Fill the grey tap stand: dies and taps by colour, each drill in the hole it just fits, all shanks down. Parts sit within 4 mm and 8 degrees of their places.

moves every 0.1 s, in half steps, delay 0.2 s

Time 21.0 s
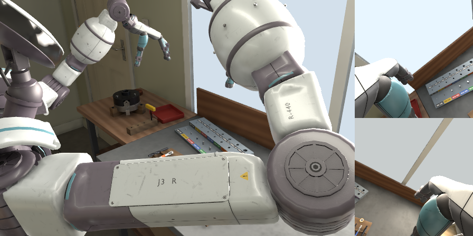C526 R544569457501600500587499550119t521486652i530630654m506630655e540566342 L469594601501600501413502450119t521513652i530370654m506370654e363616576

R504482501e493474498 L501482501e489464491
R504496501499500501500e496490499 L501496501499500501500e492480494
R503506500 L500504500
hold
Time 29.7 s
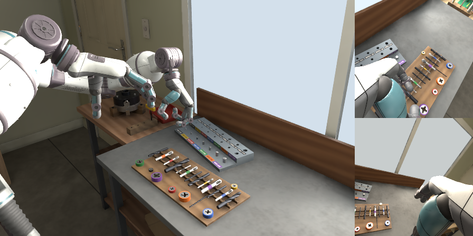C526 R461588455520597515597478512119t521486652i530630654m506630655e380581343 L484646535456576452415447495019t524470634i526417635m509446593e401636626

R508596555506474487500 L421600492538512454500t500499498i499498500m500500501e405532515
R505608538506472487500 L428594491539516448500t500497499m500500502e400540508
R504608520506474487500 L442580491537516449500t501493499i501503499m500500499
R502602505505476489500 L457568492531516455500t501487496i502512495m500501496
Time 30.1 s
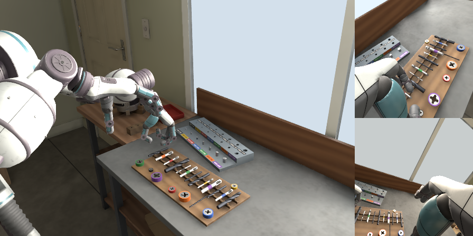C526 R463607468524595522591470529119t521486652i530630654m506630654e381597345 L469668535479595477403476492019t524471633i526418635m508446593e382643629

R502586496504482491500 L472558493524512465500t500499500i500499500m500500501
R503566495504486493500 L486552497515508478500i499495502m500500502
R501540498 L496536500508504488500t499505502
R500518500 L500518500
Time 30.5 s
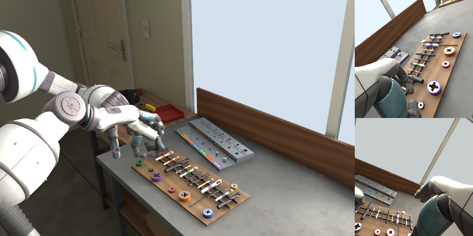C526 R463625469527592529583463541119t521486652i530630654m506630654e373610343 L464682534503600496400503499013t524466633i526419635m508446593e369646630

L502504501
hold
hold
L503508499
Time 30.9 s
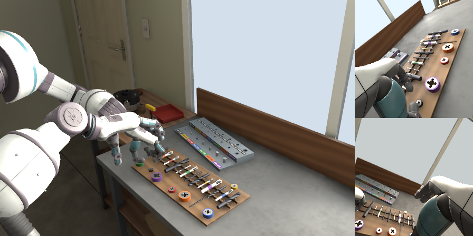C526 R463626469527592529583463541119t521486652i530630654m506630654e372612343 L464683534504600497400504499015t524467633i526417635m508446593e368647630

L505520498
R500500500500498500500 L507530499
L505532498498500499500
L503528499
